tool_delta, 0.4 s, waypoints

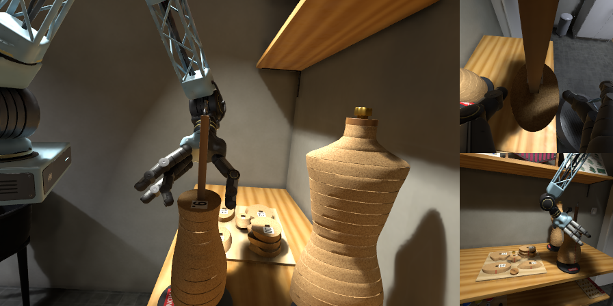R -54 195 511, 3 71 -71, -100 -1 -5, 109, tips 0 -69 176, 30 119 162, 0 63 178, -30 119 162. Camera 449, 1 17 98, 100 -7 0

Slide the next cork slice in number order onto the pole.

R493499465500500501505t500498500i500505496m500505500r500506495
